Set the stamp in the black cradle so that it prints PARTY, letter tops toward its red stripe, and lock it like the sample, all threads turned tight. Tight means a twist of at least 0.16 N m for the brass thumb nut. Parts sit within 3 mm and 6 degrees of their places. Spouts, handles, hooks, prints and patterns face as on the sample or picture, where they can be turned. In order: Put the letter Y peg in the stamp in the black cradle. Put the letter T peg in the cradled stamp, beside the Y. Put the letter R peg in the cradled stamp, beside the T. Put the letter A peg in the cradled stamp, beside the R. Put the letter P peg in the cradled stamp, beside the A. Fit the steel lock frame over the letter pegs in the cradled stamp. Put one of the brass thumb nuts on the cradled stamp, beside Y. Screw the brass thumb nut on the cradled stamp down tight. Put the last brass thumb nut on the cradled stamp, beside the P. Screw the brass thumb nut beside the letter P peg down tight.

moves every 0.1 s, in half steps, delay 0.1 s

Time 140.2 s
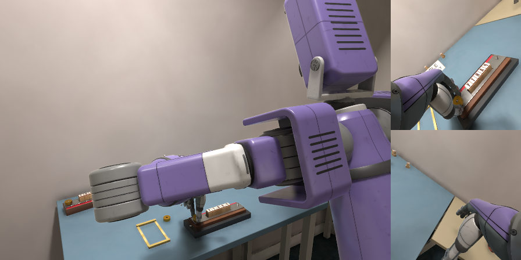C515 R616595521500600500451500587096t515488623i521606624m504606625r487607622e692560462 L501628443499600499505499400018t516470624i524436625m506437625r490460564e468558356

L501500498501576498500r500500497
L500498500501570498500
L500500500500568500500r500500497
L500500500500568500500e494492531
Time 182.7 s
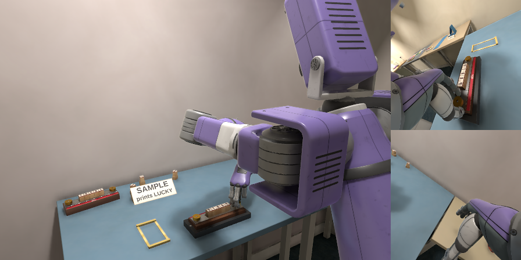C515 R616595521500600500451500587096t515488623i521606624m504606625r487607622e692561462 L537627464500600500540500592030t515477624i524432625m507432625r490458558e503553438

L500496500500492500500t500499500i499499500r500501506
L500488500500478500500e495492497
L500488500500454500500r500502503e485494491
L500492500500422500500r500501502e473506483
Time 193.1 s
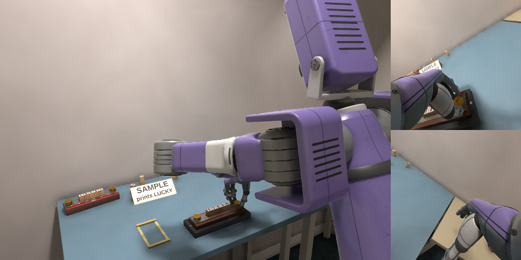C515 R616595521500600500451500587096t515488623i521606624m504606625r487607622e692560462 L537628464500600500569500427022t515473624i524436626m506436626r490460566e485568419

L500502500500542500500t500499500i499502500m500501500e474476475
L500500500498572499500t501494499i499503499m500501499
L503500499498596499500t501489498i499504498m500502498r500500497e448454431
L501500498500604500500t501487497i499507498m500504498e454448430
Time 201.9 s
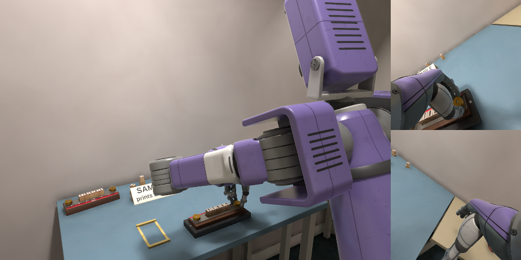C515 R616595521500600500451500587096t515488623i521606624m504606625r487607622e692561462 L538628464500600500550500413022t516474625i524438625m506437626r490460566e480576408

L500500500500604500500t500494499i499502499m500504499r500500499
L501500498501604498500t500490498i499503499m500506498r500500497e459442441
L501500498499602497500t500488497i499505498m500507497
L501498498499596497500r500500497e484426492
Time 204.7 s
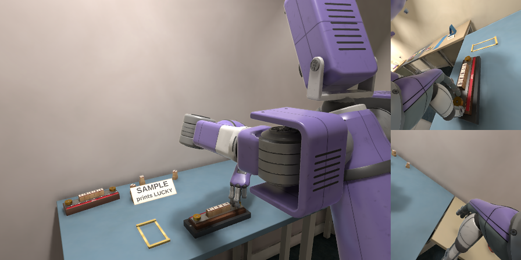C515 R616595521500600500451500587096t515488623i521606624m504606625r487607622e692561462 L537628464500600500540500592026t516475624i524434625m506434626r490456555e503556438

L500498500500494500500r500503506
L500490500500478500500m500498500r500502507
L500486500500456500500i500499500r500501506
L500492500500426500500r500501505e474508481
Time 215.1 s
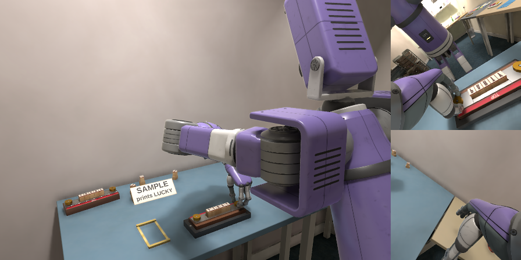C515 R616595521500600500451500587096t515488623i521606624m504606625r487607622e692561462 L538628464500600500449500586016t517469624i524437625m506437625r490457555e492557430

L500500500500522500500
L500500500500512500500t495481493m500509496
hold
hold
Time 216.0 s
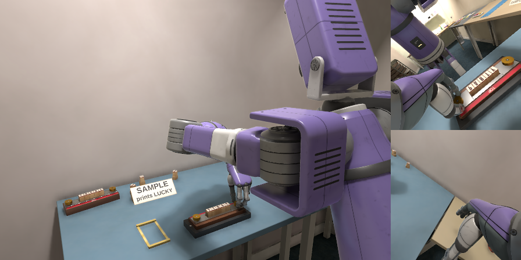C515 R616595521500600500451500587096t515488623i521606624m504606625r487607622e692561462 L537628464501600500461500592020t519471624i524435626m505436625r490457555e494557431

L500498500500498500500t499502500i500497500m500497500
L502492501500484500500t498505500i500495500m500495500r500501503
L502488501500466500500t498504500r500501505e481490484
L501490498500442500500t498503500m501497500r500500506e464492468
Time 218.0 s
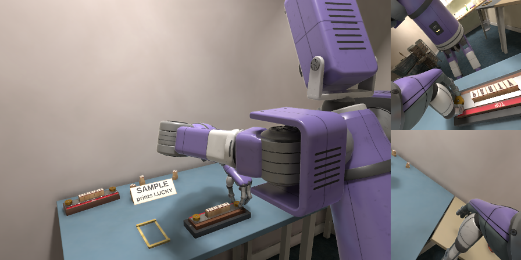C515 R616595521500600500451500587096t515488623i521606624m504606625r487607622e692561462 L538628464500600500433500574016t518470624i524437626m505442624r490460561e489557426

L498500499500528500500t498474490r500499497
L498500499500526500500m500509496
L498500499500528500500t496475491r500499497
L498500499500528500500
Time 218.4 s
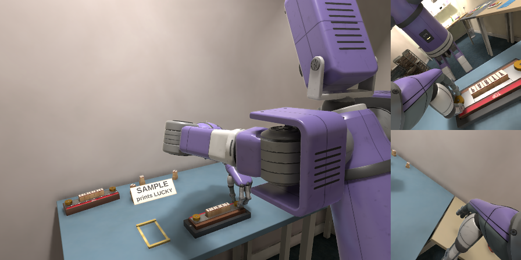C515 R616595521500600500451500587096t515488623i521606624m504606625r487607622e692561462 L538628464501600500447501585015t519469624i525437626m505442624r490459558e491558429

L498500499501528503500e517492517
L498500499501528503500t494476491r500499499
L498500499500528500500
L496500498500528500500
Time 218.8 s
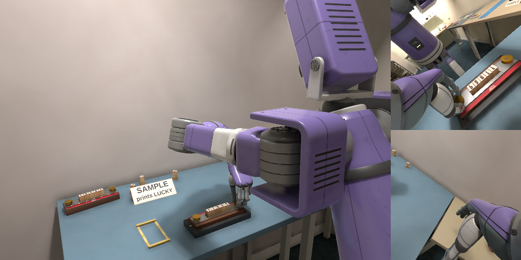C515 R616595521500600500451500587096t515488623i521606624m504606625r487607622e692561462 L538628464501600500468500595015t520469624i525437626m505442624r490458556e495557433

L498500499500528500500t492476490i497518494r500499499
L498500499499518502500
hold
Lt490476490m501508496
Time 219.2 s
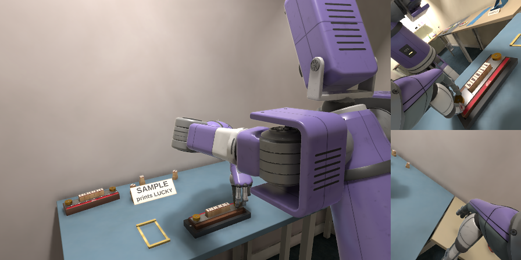C515 R616595521500600500451500587096t515488623i521606624m504606625r487607622e692561462 L538628464500600500480500598014t520469624i525437626m505442624r490457556e497557434

hold
Lt493482493i497513495m501506497
L496498500t497494498i499505499m500502499
Lt501500500i500499500m500499500
Lt500501500i500499500
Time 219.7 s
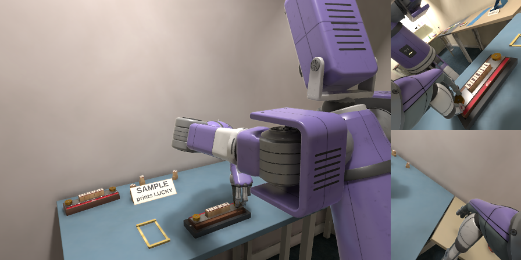C515 R616595521500600500451500587096t515488623i521606624m504606625r487607622e692561462 L538628464500600500480500598016t520470624i526436626m505442625r490457555e497557434

L496496498t500502500i500498500m500498500
Lt499502500i500498500m500497500
L498496499t499505500i500494500m500492500r500501502
Lt497506500i499495499m501490500r500501505
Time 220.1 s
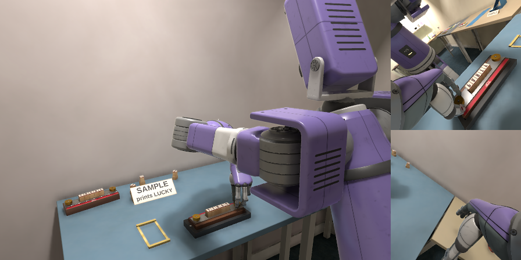C515 R616595521500600500451500587096t515488623i521606624m504606625r487607622e692561462 L538627464500600500481500598023t520473624i526433626m504437625r490457556e497557434

Lt496503500m502491500r500503506
Li498500499m501496500r500502507
Lt498499500m501500500r500501505
Lt499500500r500500504
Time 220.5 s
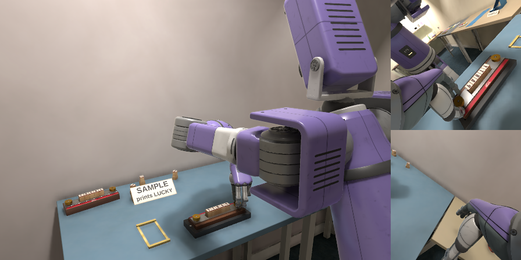C515 R616595521500600500451500587096t515488623i521606624m504606625r487607622e692561462 L538627464500600500481500598031t516476624i524430625m506429625r490460564e497556434

Lt499500500
L500494500t499507500i500494500m500494500
L500486500t499512500i500488500m500488500e498486499
L498466499e495474497
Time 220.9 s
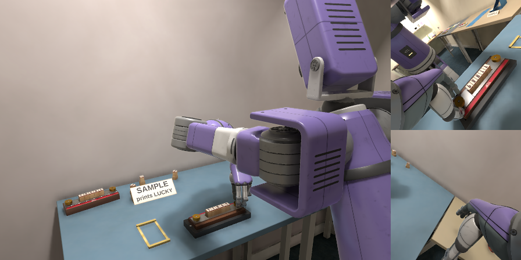C515 R616595521500600500451500587096t515488623i521606624m504606625r487607622e692561462 L538626464500600500481500598037t515479624i524427625m506427625r490460566e497556434

L498438499500498500500e490462493
L491418496500486500500e477456483
L476412489500468500500e461450466
L462422478500446500500
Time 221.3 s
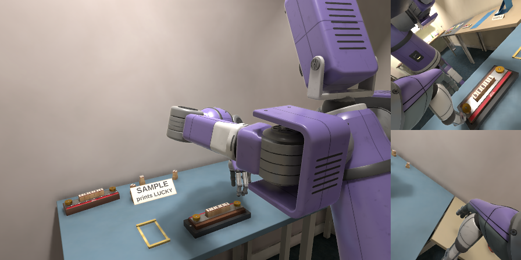C515 R616595521500600500451500587096t515488623i521606624m504606625r487607622e692561462 L536612463500600500473500596054t515488624i524418625m506418625r490460566e494548432

L447440471500424500500
L442464468498418499500e426482403
L444484469499422497500
L460496477498442499500
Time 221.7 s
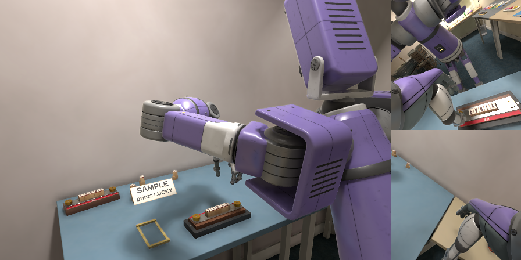C515 R616595521500600500451500587096t515488623i521606624m504606625r487607622e692561462 L523601456500600500422500562055t515488624i524418625m506418625r490460566e476541410

L477500487498466499500
L489502495500484500500
L496502498
hold
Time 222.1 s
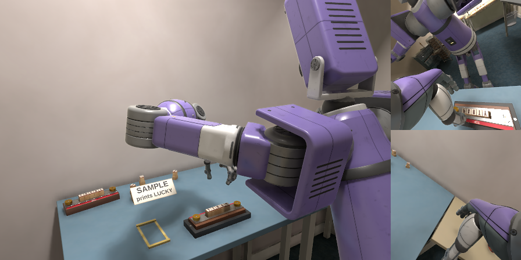C515 R616595521500600500451500587096t515488623i521606624m504606625r487607622e692561462 L520601454500600500412500548055t515488624i524418625m506418625r490460566e473542403

hold
hold
hold
hold
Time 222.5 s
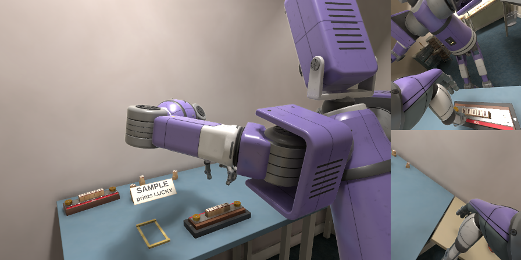C515 R616595521500600500451500587096t515488623i521606624m504606625r487607622e692561462 L520601454500600500412500548055t515488624i524418625m506418625r490460566e473542403

hold
hold
hold
hold
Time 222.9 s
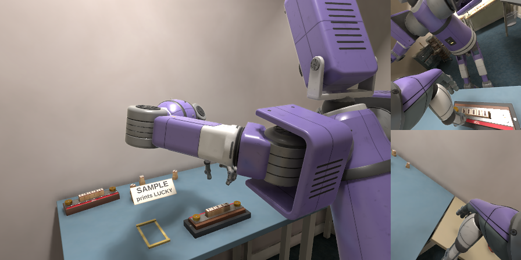C515 R616595521500600500451500587096t515488623i521606624m504606625r487607622e692561462 L520601454500600500412500548055t515488624i524418625m506418625r490460566e473542403

done
